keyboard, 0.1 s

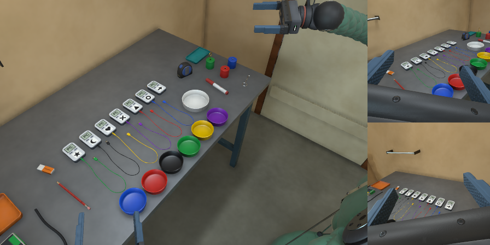R 230 432 810, -99 7 13, 12 -10 99, 110. L -170 605 237, -20 7 98, 92 34 17, 110. Camera 869, 0 76 65, 100 1 0

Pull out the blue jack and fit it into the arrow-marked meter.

R> w1 x40 L> w1
